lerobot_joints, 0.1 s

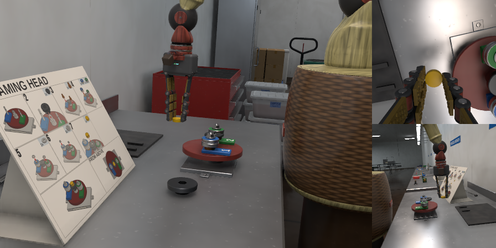R joints -2 18 41 99 -1 21 104, 514 14 126, 1 -1 -100, -98 19 -1, 26. Torso joints 410. Camera 264 1150 373, 19 -95 -23, -98 -20 5
{"j1.pos": -1.8, "j2.pos": 18.2, "j3.pos": 40.6, "j4.pos": 99.4, "j5.pos": -1.2, "j6.pos": 20.8, "j7.pos": 104.0, "grip.pos": 19, "t1.pos": 410.2}

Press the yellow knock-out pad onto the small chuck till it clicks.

{"j1.pos": -4.6, "j2.pos": 12.2, "j3.pos": 42.6, "j4.pos": 106.7, "j5.pos": 0.3, "j6.pos": 18.1, "j7.pos": 101.9, "grip.pos": 11, "t1.pos": 410.2}
